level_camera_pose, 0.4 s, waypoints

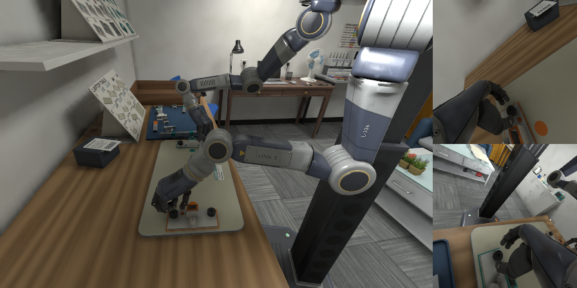R -32 440 811, 0 100 0, 78 0 -63, 33, tips 15 23 125, 24 72 126, 6 71 125, -10 40 66, -21 39 60. L -96 440 391, 0 100 1, 99 0 14, 31, tips 15 -25 124, 24 -70 125, 6 -70 125, -10 -40 65, -21 -39 59. Base. Camera 1298, 3 51 86, 100 -5 0
R492610453500600500578500437033t500500500i500500500m500500500r500500500l500500500 L476610348500600501599500514031t500500500i500500500m500500500r500500500l500500500 B500500500

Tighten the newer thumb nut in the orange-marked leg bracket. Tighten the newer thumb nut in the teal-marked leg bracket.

R492616452500600500578500437034 L476616348500600501599500514034t500502500i500499500m500499500
